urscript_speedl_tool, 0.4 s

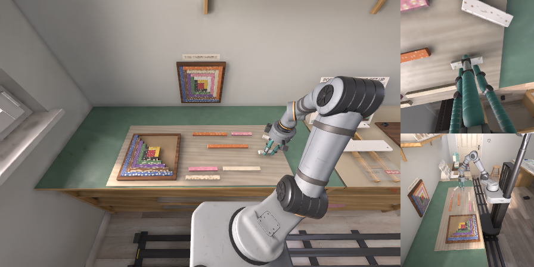R 378 674 426, -1 100 0, 85 1 52, 32. Base. Head 0 50. Camera 1520, 0 77 64, 100 0 0

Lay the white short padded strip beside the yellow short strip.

speedl(in_tool([0.066, -0.092, -0.063, 0.00, 0.00, 0.00]), a=5)
rq_move(206)
set_base([0.000, 0.000, 0.000])
set_head([0.00, 0.00])
